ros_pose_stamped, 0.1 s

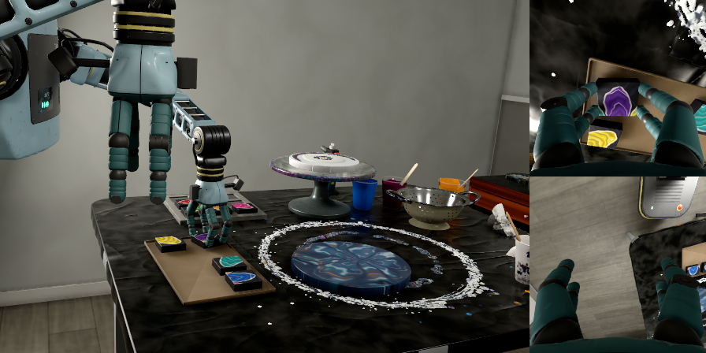R 319 -429 308, 0 0 -100, 0 100 0, 112, tips 19 -66 131, 19 66 131, -19 66 131, -19 -66 131. L 416 169 25, 0 0 -100, 52 -86 0, 50, tips 19 33 131, 19 -33 131, -19 -33 131, -19 33 131. Base. Camera 365 -987 440, 15 96 -23, 99 -14 6
right_pose: {position: {x: 0.3194, y: -0.4291, z: 0.3081}, orientation: {x: 0.000, y: -1.000, z: -0.001, w: 0.001}}
right_gripper: {position: 0.1117}
right_thumb: {thumb_x: 0.0186, thumb_y: -0.0659, thumb_z: 0.1312}
right_index: {index_x: 0.0186, index_y: 0.0657, index_z: 0.1312}
right_middle: {middle_x: -0.0186, middle_y: 0.0657, middle_z: 0.1312}
right_ring: {ring_x: -0.0186, ring_y: -0.0657, ring_z: 0.1312}
left_pose: {position: {x: 0.4156, y: 0.1690, z: 0.0253}, orientation: {x: -0.963, y: -0.269, z: 0.002, w: 0.001}}
left_gripper: {position: 0.0501}
left_thumb: {thumb_x: 0.0186, thumb_y: 0.0332, thumb_z: 0.1307}
left_index: {index_x: 0.0186, index_y: -0.0331, index_z: 0.1310}
left_middle: {middle_x: -0.0186, middle_y: -0.0331, middle_z: 0.1307}
left_ring: {ring_x: -0.0186, ring_y: 0.0333, ring_z: 0.1309}
base: {forward: 0.0000, left: 0.0000, turn_left: 0.000}

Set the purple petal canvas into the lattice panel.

right_pose: {position: {x: 0.3194, y: -0.4292, z: 0.3081}, orientation: {x: 0.000, y: -1.000, z: -0.001, w: 0.001}}
left_pose: {position: {x: 0.4157, y: 0.1696, z: 0.0426}, orientation: {x: -0.963, y: -0.269, z: 0.002, w: 0.001}}
left_gripper: {position: 0.0357}
left_thumb: {thumb_x: 0.0186, thumb_y: 0.0252, thumb_z: 0.1292}
left_index: {index_x: 0.0186, index_y: -0.0196, index_z: 0.1285}
left_middle: {middle_x: -0.0186, middle_y: -0.0196, middle_z: 0.1282}
left_ring: {ring_x: -0.0186, ring_y: 0.0193, ring_z: 0.1284}
base: {forward: -0.0002, left: 0.0001, turn_left: 0.000}
